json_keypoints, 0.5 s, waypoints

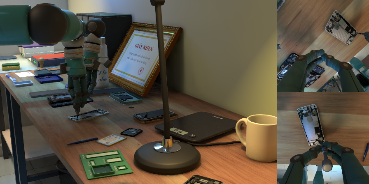R 510 -122 64, 0 0 -100, 9 -100 0, 4, tips 0 -11 145, 12 9 146, -12 11 145. L 581 20 57, -28 -12 -95, -70 -65 29, 0, tips 0 4 144, 12 -4 146, -12 -5 146. Base. Camera 172 -1256 391, 43 87 -25, 90 -45 -2
{"right": {"points": [510.0, -122.2, 184.3, 509.3, -110.2, 64.3, 511.3, -134.2, 64.3], "thumb": [0.0, -10.8, 144.7], "index": [11.5, 9.3, 146.1], "middle": [-11.5, 11.3, 145.4]}, "left": {"points": [615.1, 34.9, 170.7, 574.1, 13.6, 59.4, 588.1, 26.6, 53.6], "thumb": [0.0, 4.1, 144.3], "index": [11.5, -3.8, 146.2], "middle": [-11.5, -4.9, 145.8]}, "base": [0.0, 0.0, 0.000]}

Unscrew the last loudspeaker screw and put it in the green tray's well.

{"right": {"points": [509.6, -122.5, 183.2, 508.8, -112.5, 63.2, 510.6, -132.5, 63.2], "thumb": [0.0, 9.2, 133.7], "index": [11.5, -3.6, 140.2], "middle": [-11.5, -7.7, 136.4]}, "left": {"points": [613.4, 34.8, 170.9, 573.5, 13.5, 59.3, 587.4, 26.7, 53.6], "thumb": [0.0, 3.3, 143.9], "index": [11.5, -1.6, 146.0], "middle": [-11.5, -4.1, 145.5]}, "base": [0.5, 0.0, 0.000]}
